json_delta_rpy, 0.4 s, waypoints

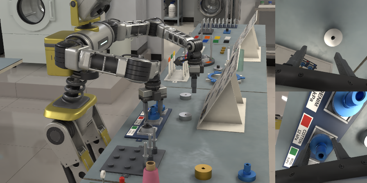R 320 4 861, 0 0 -100, 74 67 0, 55. L 441 323 886, -1 0 -100, -21 98 0, 76. Base. Camera 768 -1701 1567, -27 91 -32, 96 28 -2

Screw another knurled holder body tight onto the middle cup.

{"right": {"position": {"x": -0.6, "y": -1.7, "z": -0.2}, "rotation": {"roll": -0.2, "pitch": -0.6, "yaw": -51.7}, "grip": 0.45}, "left": {"position": {"x": 0.0, "y": 0.0, "z": 0.5}}}
